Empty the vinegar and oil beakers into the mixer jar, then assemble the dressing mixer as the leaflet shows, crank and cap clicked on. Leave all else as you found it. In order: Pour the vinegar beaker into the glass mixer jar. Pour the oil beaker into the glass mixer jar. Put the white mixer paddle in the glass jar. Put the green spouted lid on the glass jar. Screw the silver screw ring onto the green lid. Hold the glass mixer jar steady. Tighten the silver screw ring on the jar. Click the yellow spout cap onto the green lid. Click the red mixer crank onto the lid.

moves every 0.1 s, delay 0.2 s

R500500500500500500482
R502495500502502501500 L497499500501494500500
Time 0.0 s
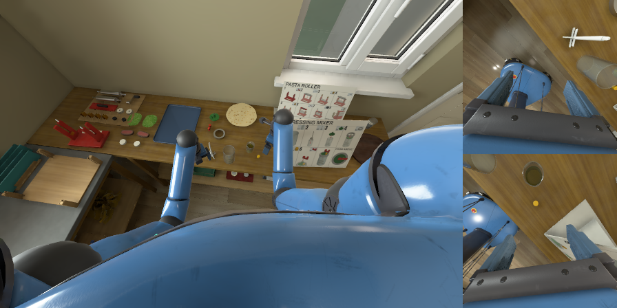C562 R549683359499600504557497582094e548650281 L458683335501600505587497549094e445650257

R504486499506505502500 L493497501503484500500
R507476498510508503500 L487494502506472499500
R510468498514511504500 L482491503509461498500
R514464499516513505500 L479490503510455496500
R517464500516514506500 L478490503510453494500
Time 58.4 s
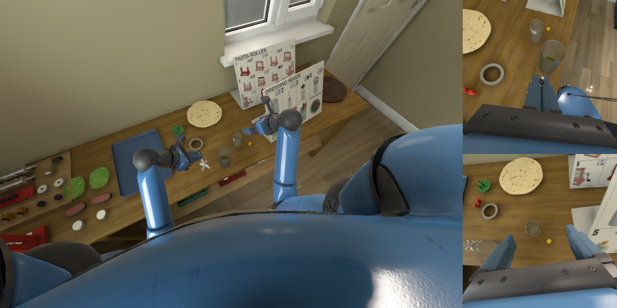C562 R522647365461577551579500561094e547651273 L464650331554570546560505420006e442652239

L513462527499496500500
R500500500 L515470532493496501500
L513478528491496501500
L509486519492497501500
L505493509
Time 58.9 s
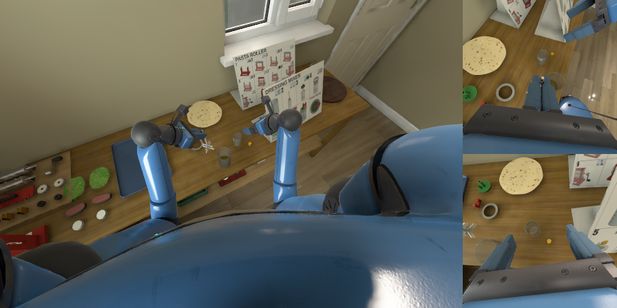C562 R522647365461577551579500561094e547651272 L471631346551572547566502425006e442648265

hold
hold
hold
L514500492
L528500485
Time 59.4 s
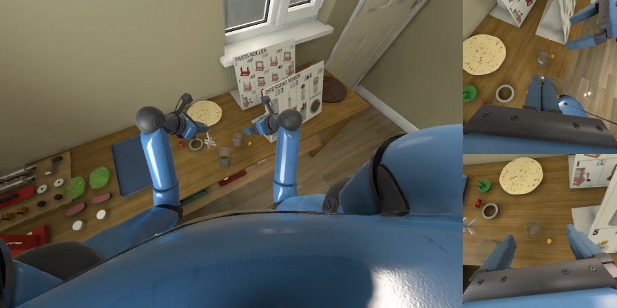C562 R522647365461577551579500561094e547651273 L472629348550574545567500425006e443646270

L534500482
L532500482
L523504487
L512510493
L504515497
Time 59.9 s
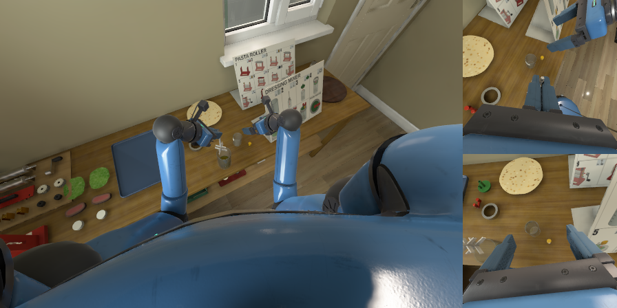C562 R522647365461577551579500561094e547651273 L487630340550574545567500426006e448648264

L500519500
L500525500
L500529499
L500536499
L500541500
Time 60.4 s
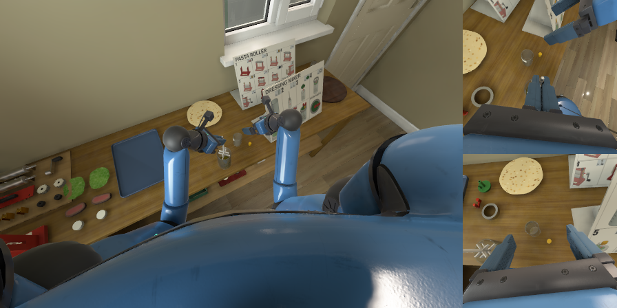C562 R522647365461577551579500561094e547651273 L489642339550574545567500425006e446651254

L500539500
L499532500
L499523500
L500515499
L500507499
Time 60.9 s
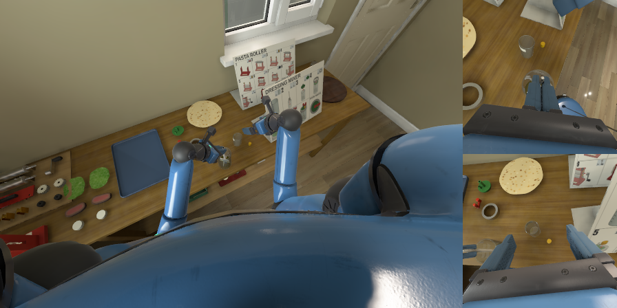C562 R522647365461577551579500561094e547651273 L488661339550574545567500425006e444652243

hold
L500501500
hold
hold
hold
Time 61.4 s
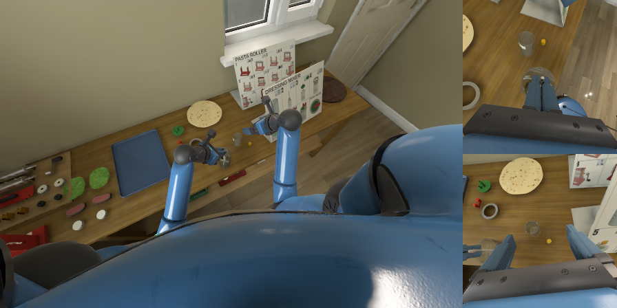C562 R522647365461577551579500561094e547651273 L488663339550574545567500425006e443652242

hold
hold
L500500500
hold
hold
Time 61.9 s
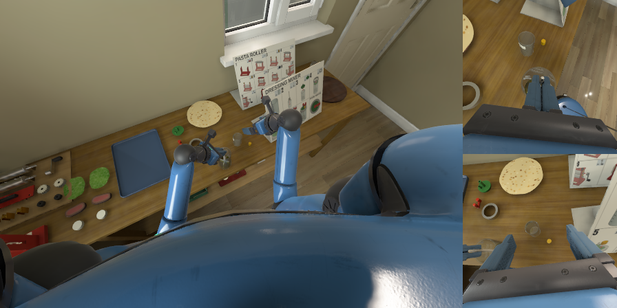C562 R522647365461577551579500561094e547651273 L488662339550574545567500425006e443652242

hold
hold
L500500500500500500526
hold
hold
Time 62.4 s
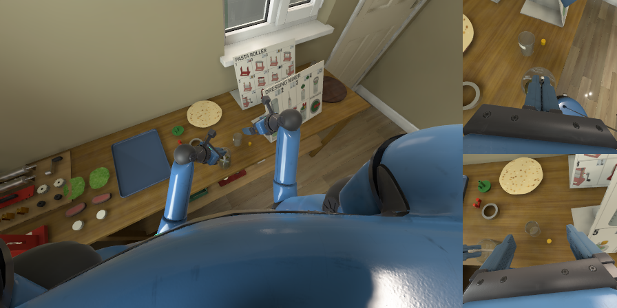C562 R522647365461577551579500561094e547651273 L488662339550574545567500425006e443652242

hold
hold
hold
L498494498
L496485496
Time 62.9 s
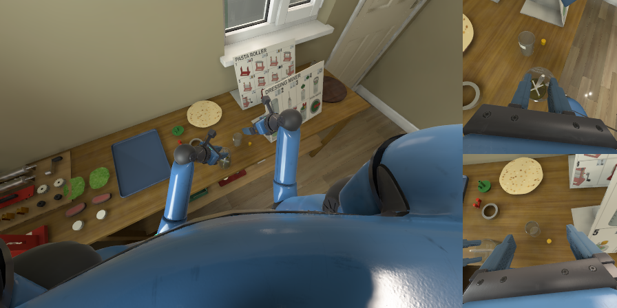C562 R522647365461577551579500561094e547651273 L488663339550574545567500425032e443652242

L490476496
L483470498499498501500
L474476508499496501500
L465491523500494500500
L460502532500492500500
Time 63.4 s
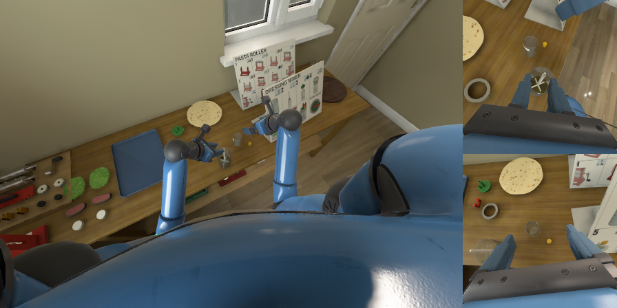C562 R522647365461576551579500561094e547651273 L481651339548575546569500427032e444652247

L458505534499492500500
L457505534499492501500
L457504533500491501500
L458505533500491501500
L458507533500492501500
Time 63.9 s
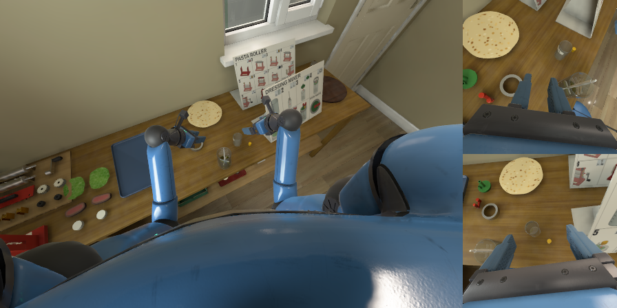C562 R522647365461577551579500561094e547651273 L458653357541575552579499438032e440650258

L458510533500492501500
L459513532499491501500
L460518531500491501500
L461523530500492501500
L463527529500492501500
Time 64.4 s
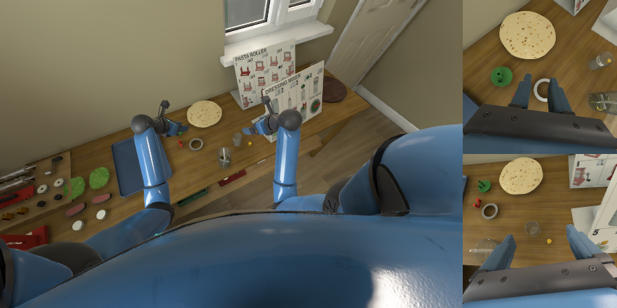C562 R522647365461577551579500561094e547651273 L435659375532576556587500451032e434645270

L466530527500492501500
L471528523500493501500
L478521517500494501500
L486513510
L495506504
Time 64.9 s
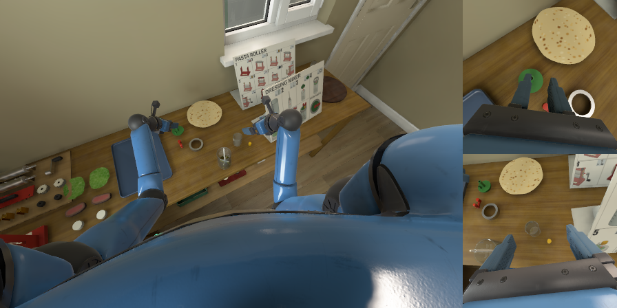C562 R522647365461577551579500561094e547651272 L418674388524577559593500463032e428641278

hold
hold
hold
hold
hold
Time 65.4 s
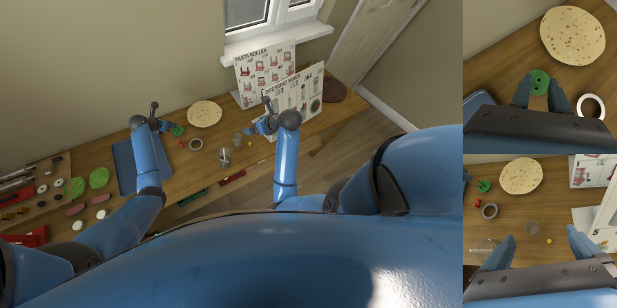C562 R522647365461577551579500561094e547651273 L416675389523577560593500464032e428640279

hold
L503515506
L505529512500499500500
L505529512
L503522508
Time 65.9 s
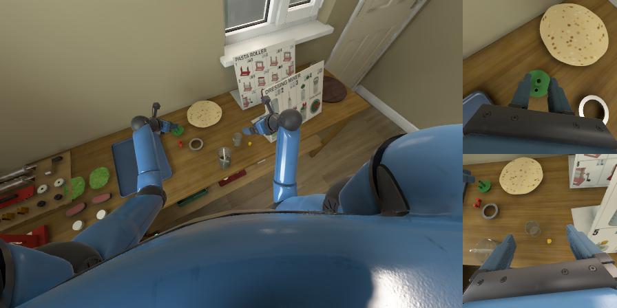C562 R522647365461577551579500561094e547651273 L418682392523577560593500464032e428639281

L502512504
L501503501
hold
L500499499500500500468
hold
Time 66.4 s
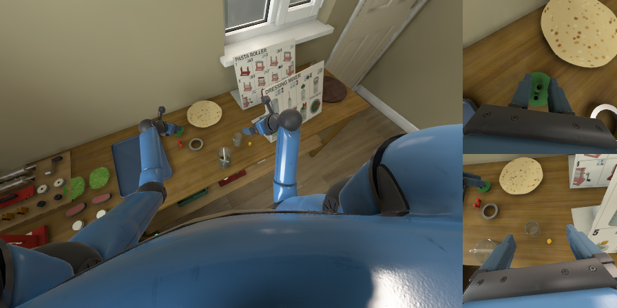C562 R522647365461577551579500561094e547651273 L419688394523577560593500465032e428638283

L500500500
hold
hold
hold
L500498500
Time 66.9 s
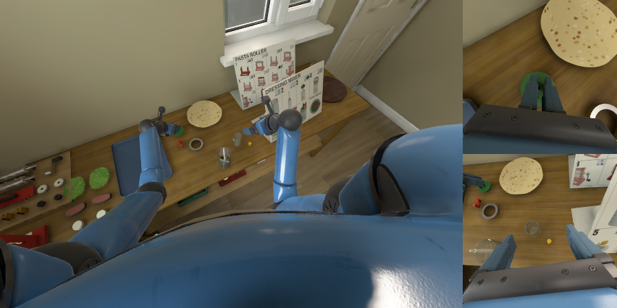C562 R522647365461577551579500561094e547651273 L419688394523577560593500465014e428638283

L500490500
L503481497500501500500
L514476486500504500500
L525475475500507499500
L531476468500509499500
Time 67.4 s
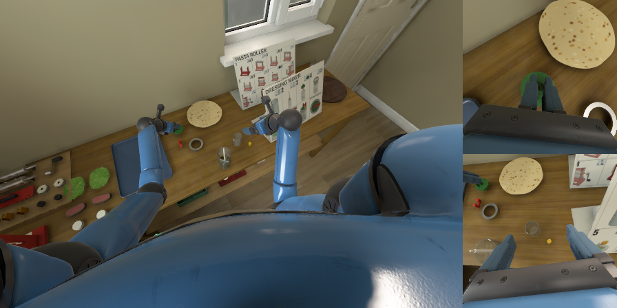C562 R522647365461577551579500561094e547651272 L421681392524577559593500462015e430640280

L533478467500509500500
L533479467500509500500
L533479467500510499500
L533479466499510499500
L534479466499509500500
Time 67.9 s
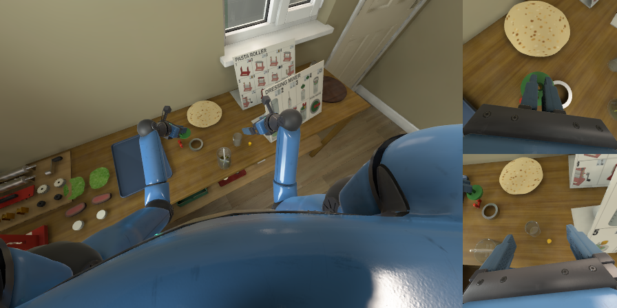C562 R522647365461577551579500561094e547651273 L438668374534576555585500448014e435647267

L534479467500509500500
L534479467500510499500
L533479466500510499500
L532480466499510500500
L533479467499509500500
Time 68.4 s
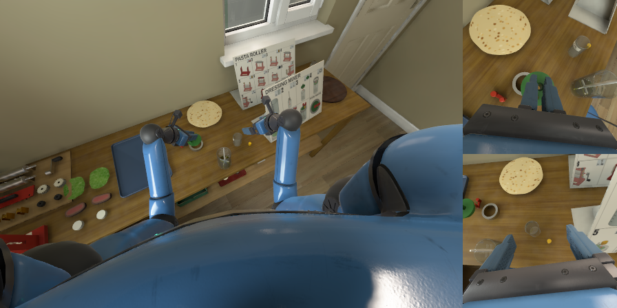C562 R522647365461577551579500561094e547651273 L457657356542576549575501434014e440650257

L534479467500509499500
L533479466500510499500
L532480467499510500500
L525484474499507500500
L518489482500505499500
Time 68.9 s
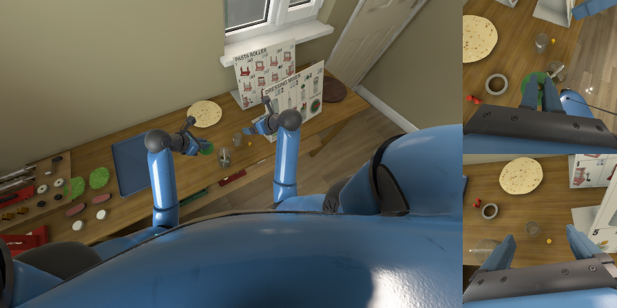C562 R522647365461577551579500561094e547651273 L474645337550577540563500422014e443651252

L509494491500503499500
hold
hold
L501500500
hold
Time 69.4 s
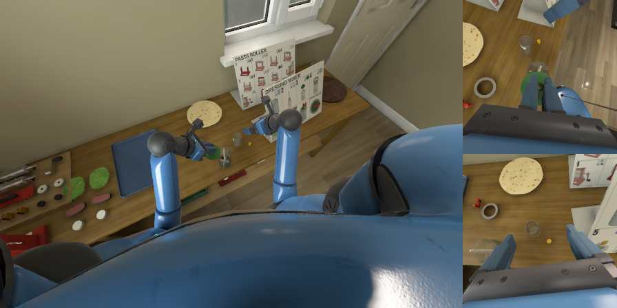C562 R522647365461577551579500561094e547651273 L479642332552577538559500419014e444651251

hold
hold
hold
hold
hold
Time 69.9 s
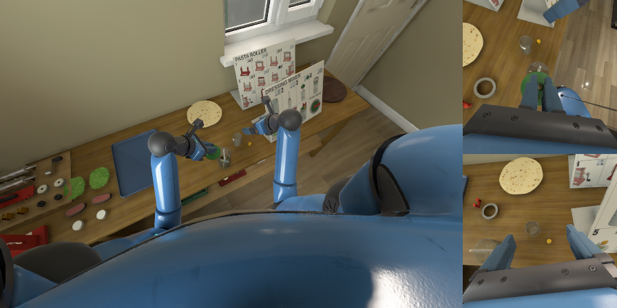C562 R522647365461577551579500561094e547651273 L479642332552577538559500419014e444651251

hold
hold
hold
L509500507498500499500
L518500515495500497500
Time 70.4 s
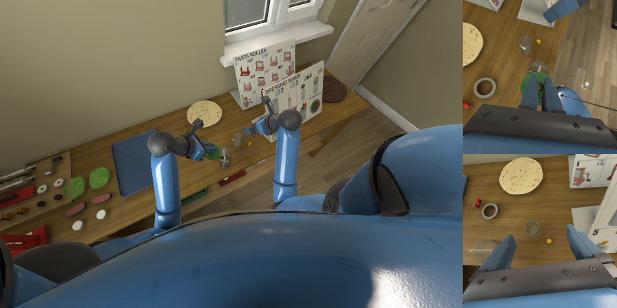C562 R522647365461577551579500561094e547651273 L479642332552577538559500419014e444651251

L521502518493500495500
L520504517493500494500
L514506513494500495500
L508507508496500497500
L503507503498500498500
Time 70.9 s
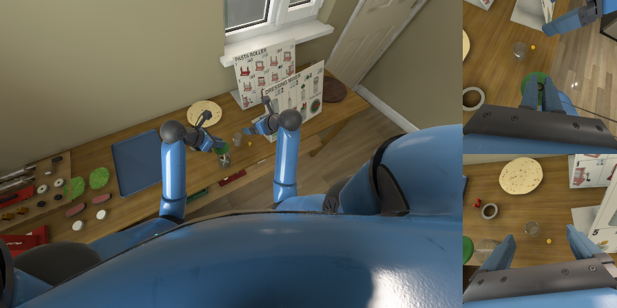C562 R522647365461577551579500561094e547651272 L489644341558576529558486420014e446649261

L501507500
L500508499
L500508500
L499506501
L498504502
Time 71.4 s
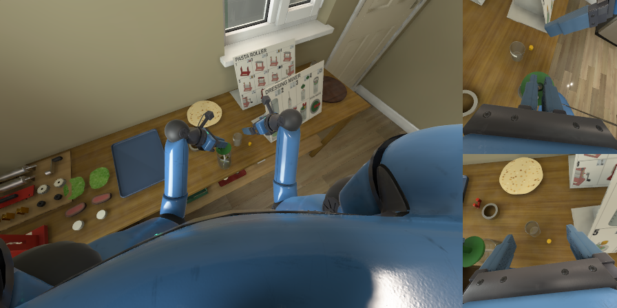C562 R522647365461577551579500561094e547651273 L490649342560576527558483420014e446649260

L498505502
L499507500501500501500
L501506498505500503500
L502504497508500506500
L502502497506500505500
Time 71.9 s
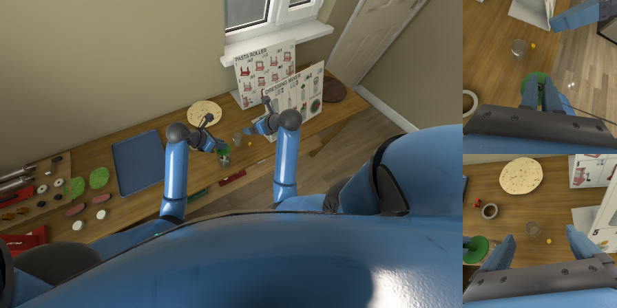C562 R522647365461577551579500561094e547651272 L489652342558576530558487420014e445650257

hold
hold
hold
L501505499
L502511497501500500500
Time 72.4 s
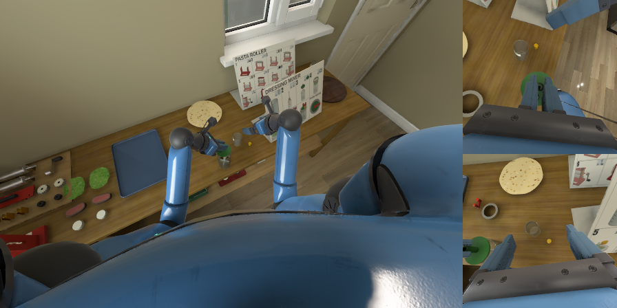C562 R522647365461577551579500561094e547651273 L490653341555577534559494419014e446650255

L502512497
L501509498
L500505499
L499503500
L499501502
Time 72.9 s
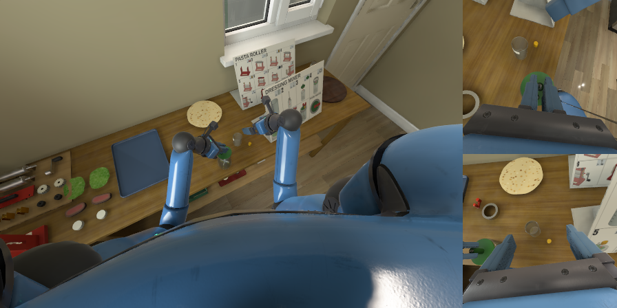C562 R522647365461577551579500561094e547651273 L491657341555576535559495419014e445651252

L498501503
hold
L499501502
L499501501501500501500
L500501500502500502500
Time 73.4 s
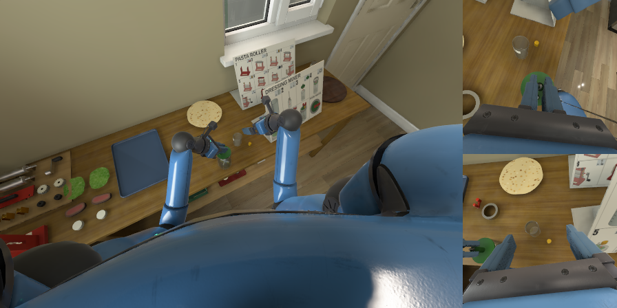C562 R522647365461577551579500561094e547651273 L490658341555576534558494419014e445651252

L501502498503500502500
L501502498503500502500
L501503498
L501504499501500501500
L501504499
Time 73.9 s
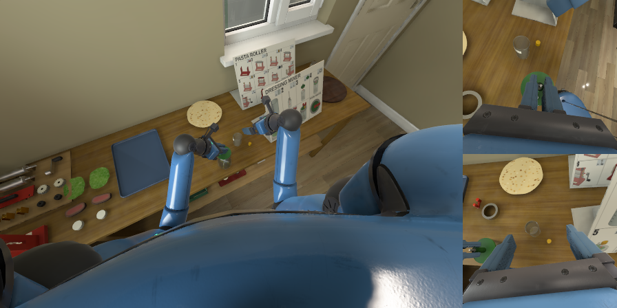C562 R522647365461577551579500561094e547651273 L490659341552577537559499419014e445651250

hold
hold
hold
L500504499500500500500
hold
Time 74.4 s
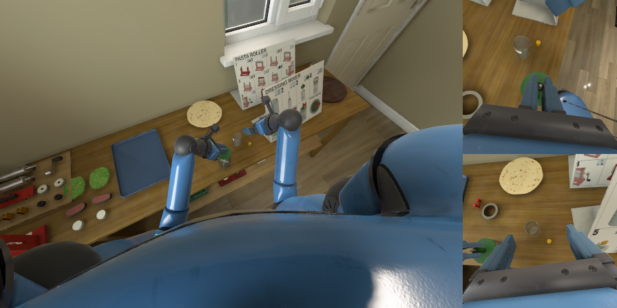C562 R522647365461577551579500561094e547651273 L490659341552577538559500419014e445651249

hold
hold
hold
hold
hold
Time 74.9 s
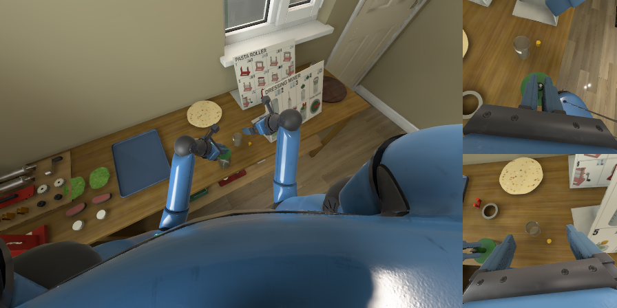C562 R522647365461577551579500561094e547651273 L490659341552576538559500419014e445651249

hold
hold
hold
hold
hold
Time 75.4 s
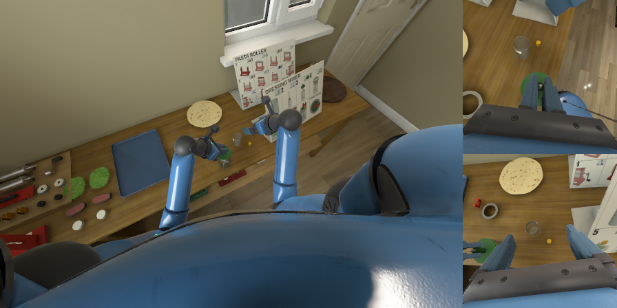C562 R522647365461577551579500561094e547651273 L490659341552576538559500419014e445651249

hold
hold
hold
hold
hold
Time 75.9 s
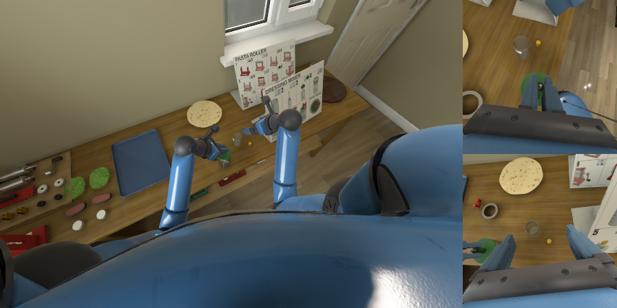C562 R522647365461577551579500561094e547651273 L490659341552576538559500419014e445651249

hold
hold
hold
hold
hold
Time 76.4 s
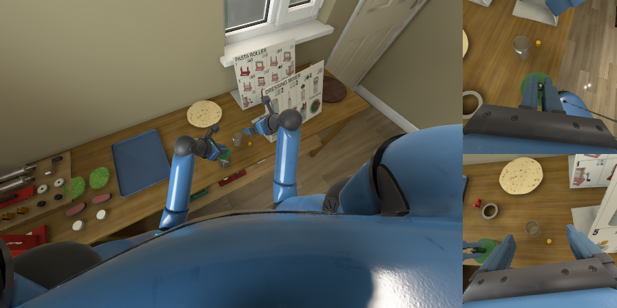C562 R522647365461577551579500561094e547651273 L490659341552576538559500419014e445651249

hold
hold
hold
hold
hold
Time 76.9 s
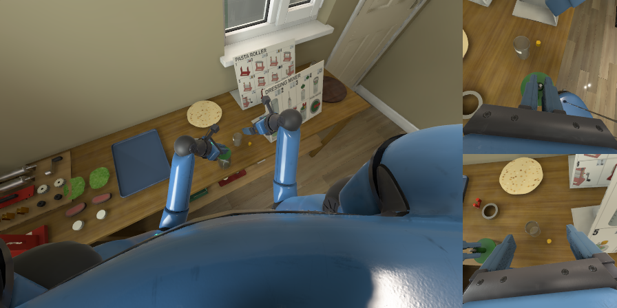C562 R522647365461577551579500561094e547651273 L490659341552576538559500419014e445651249

hold
hold
hold
hold
hold
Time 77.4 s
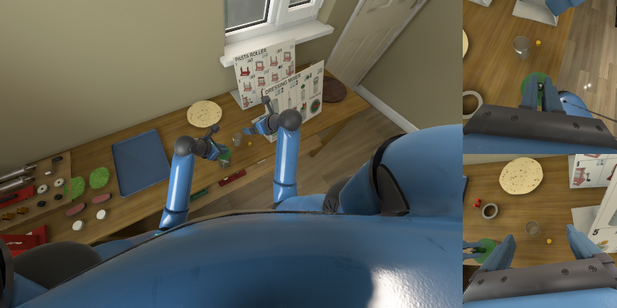C562 R522647365461577551579500561094e547651273 L490659341552576538559500419014e445651249

hold
hold
hold
hold
L500500500500500500500
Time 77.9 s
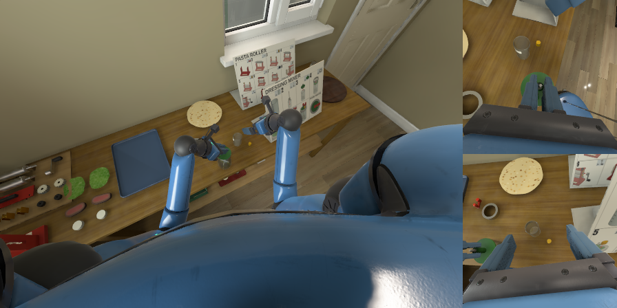C562 R522647365461577551579500561094e547651273 L490659341552576538559500419014e445651249

hold
hold
hold
L500500500500500500520
hold
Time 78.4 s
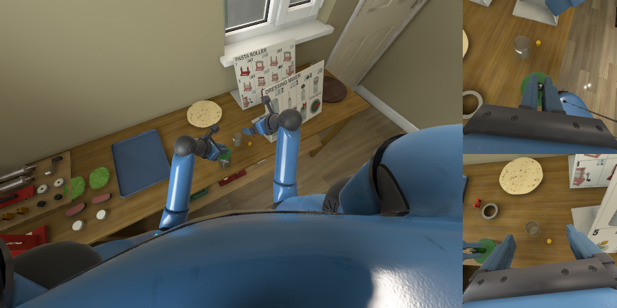C562 R522647365461577551579500561094e547651273 L490659341552576538559500419014e445651249

hold
hold
hold
hold
hold
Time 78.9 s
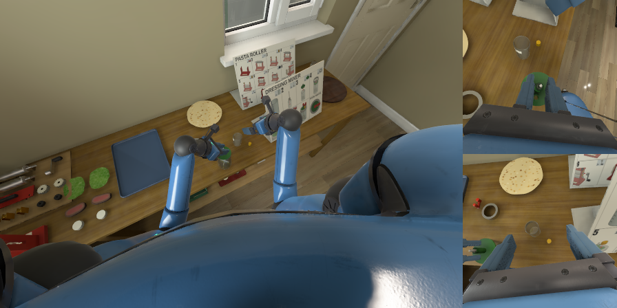C562 R522647365461577551579500561094e547651273 L490659341552576538559500419034e445651249

hold
L499497499
L497489497
L493480498499499501540
L484472503498497502540
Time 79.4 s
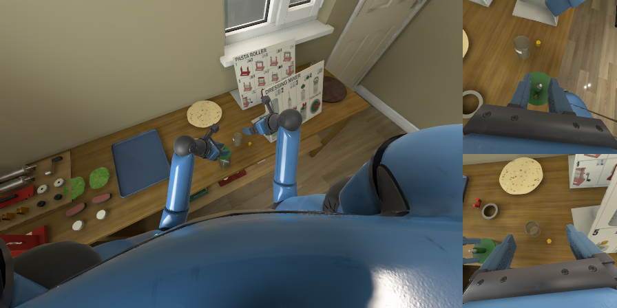C562 R522647365461577551579500561094e547651273 L490657340552576538559500419034e445651249

L474472510496495504540
L466484521493492507540
L462497530491489510540
L461506532490488511537
L464511529490489511500
